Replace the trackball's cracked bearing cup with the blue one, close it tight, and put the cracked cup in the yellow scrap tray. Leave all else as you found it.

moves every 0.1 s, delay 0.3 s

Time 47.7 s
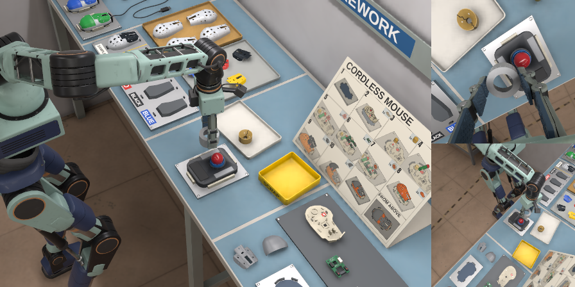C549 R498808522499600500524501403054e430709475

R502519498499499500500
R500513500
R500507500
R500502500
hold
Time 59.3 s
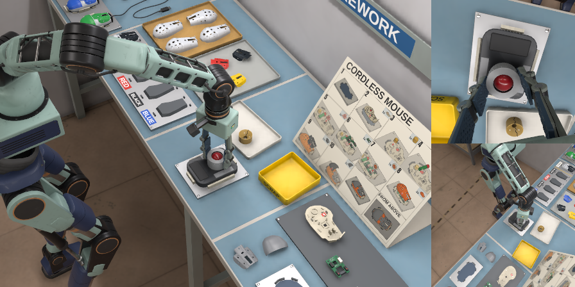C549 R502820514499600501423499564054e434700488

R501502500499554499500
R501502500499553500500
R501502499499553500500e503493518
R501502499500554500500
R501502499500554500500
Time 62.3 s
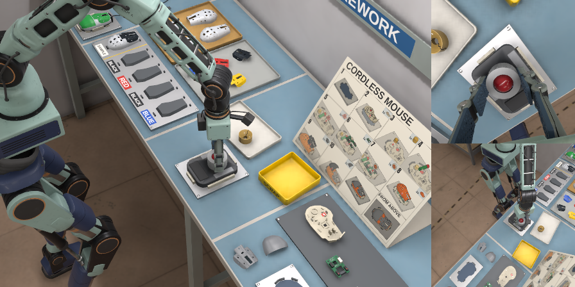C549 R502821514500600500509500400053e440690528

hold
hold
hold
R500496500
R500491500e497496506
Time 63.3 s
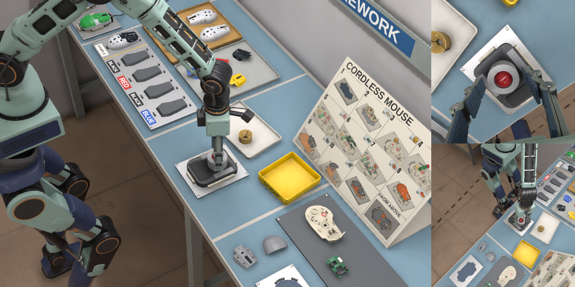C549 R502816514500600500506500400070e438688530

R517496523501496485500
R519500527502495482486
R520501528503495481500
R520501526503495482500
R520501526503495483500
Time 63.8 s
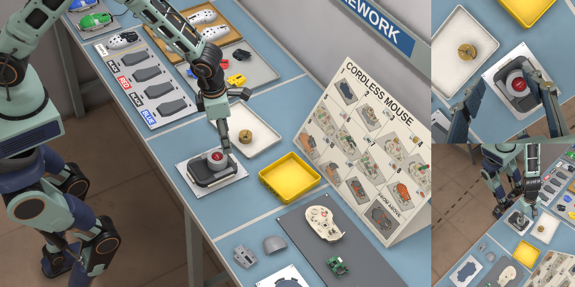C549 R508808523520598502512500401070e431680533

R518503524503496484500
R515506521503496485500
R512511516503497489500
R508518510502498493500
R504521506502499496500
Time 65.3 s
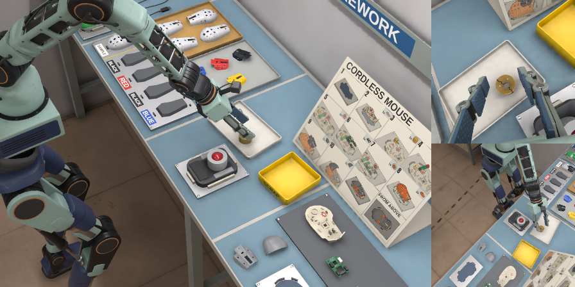C549 R522819541557581514523500403056e436688514

R500505500
hold
hold
hold
R500500500500500500476
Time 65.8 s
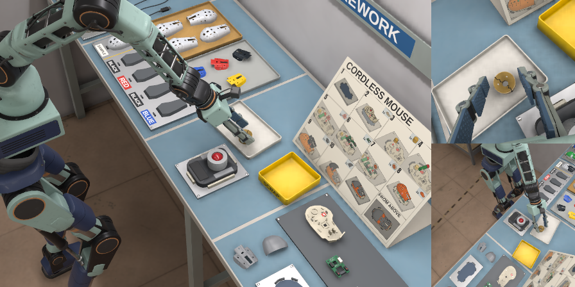C549 R521823541557581514523500403056e439692512

hold
hold
hold
hold
hold
R500497500
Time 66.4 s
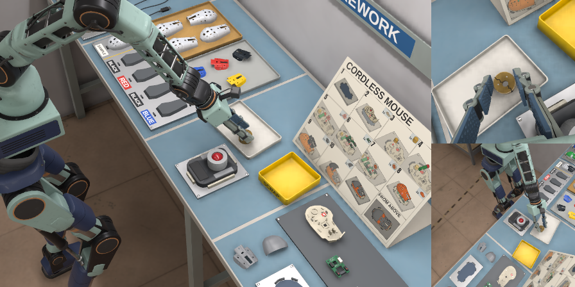C549 R521823541557581514523500403039e439692512

R500492500499500500490
R500483499
R501474497
R507473490500501500500
R515481480501503500500
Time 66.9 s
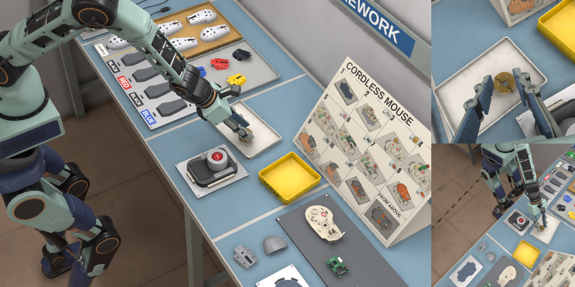C549 R521821541557581513523500403039e438690513

R523491470501505500500
R528497462500506500500
R531500458500507500500
R531500458500508500500
R530500460499507500500
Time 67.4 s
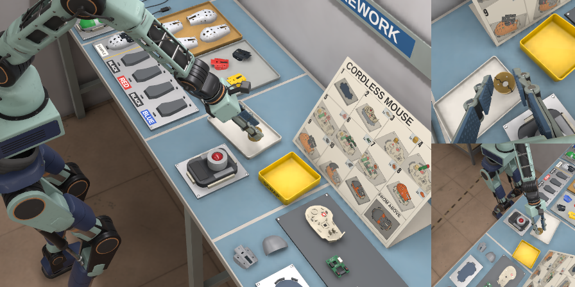C549 R529811530557581511517501402039e433685514

R527500464499506499500
R523501468499506499500e510515495
R517504476500505499500e509514495
R512506484e508511497
R506507493e505508498
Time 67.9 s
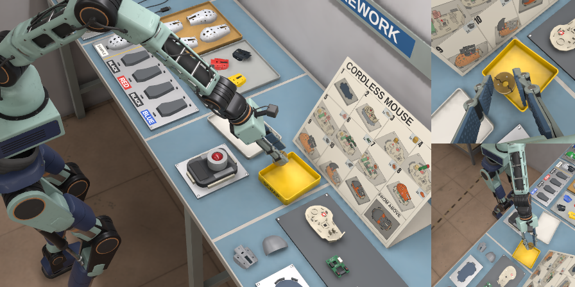C549 R545811509558581503505500400039e440693513

R501506498e502504499
Re501501499
hold
hold
hold
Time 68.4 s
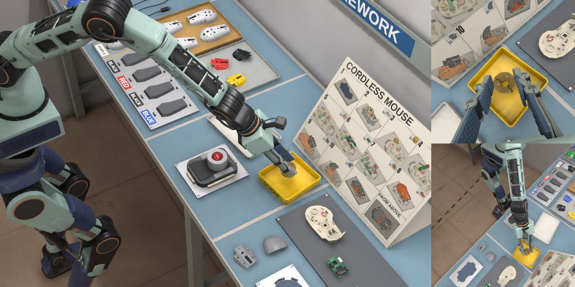C549 R549814503559581501502500400039e443698511

R500506500
R500513500
R501518500
R501518500
R500514500
R500509500
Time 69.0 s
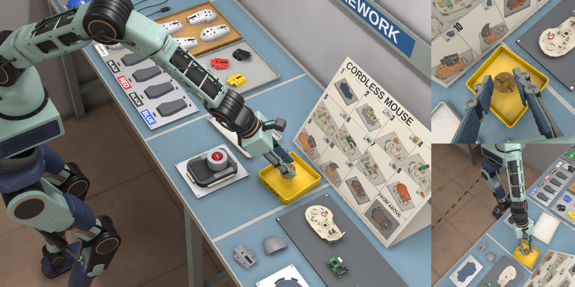C549 R549817503559581501502500400039e445700510

hold
hold
R500501500
hold
R500501500500500501517
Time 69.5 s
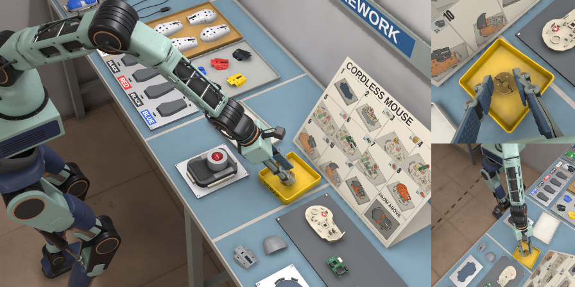C549 R549824503559581501502500400039e447704508

hold
hold
hold
R500498500
R500495501
R500489501
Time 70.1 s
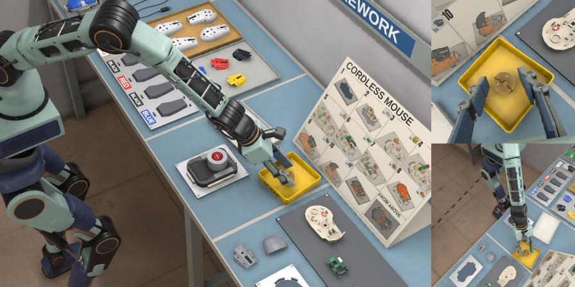C549 R549824503558581501502500400056e447704509

R499480500
R497471500
R489464501e482473505
R481463503500501500540e476469504
R477466503500501500540e475469505
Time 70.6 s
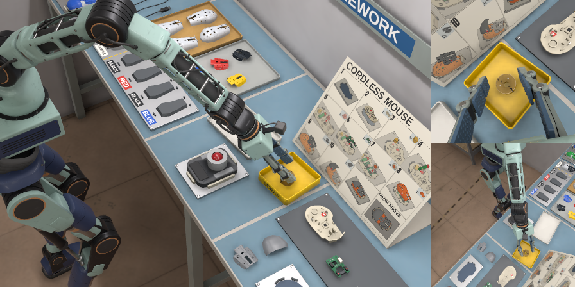C549 R549817503558581501502500400056e445701510

R477472505500500500540e476473505
R480479504500499500540
R485484502500500501540
R490489501500500501540
R494494501500500500532
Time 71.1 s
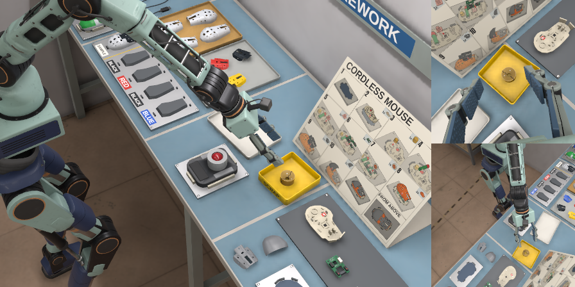C549 R539799505559581501501500400085e433685513

hold
hold
hold
hold
hold
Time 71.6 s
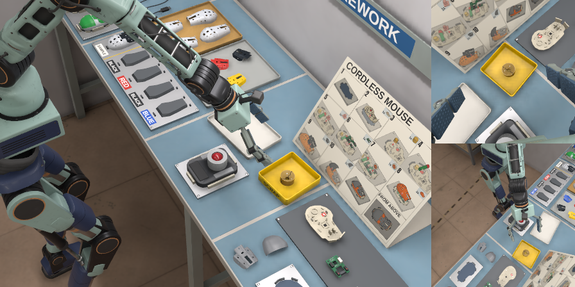C549 R535795506559581501501500400138e428680514

hold
hold
hold
hold
hold
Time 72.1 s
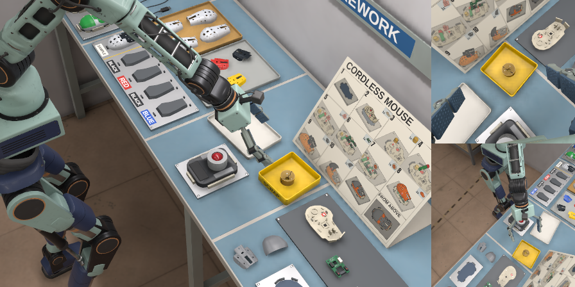C549 R535795506559581501501500400138e428680514

hold
hold
hold
hold
hold
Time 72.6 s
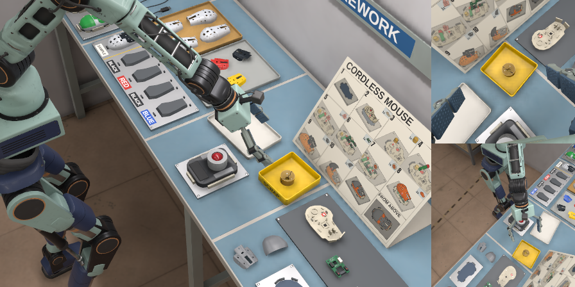C549 R535795506559581501501500400138e428680514

done
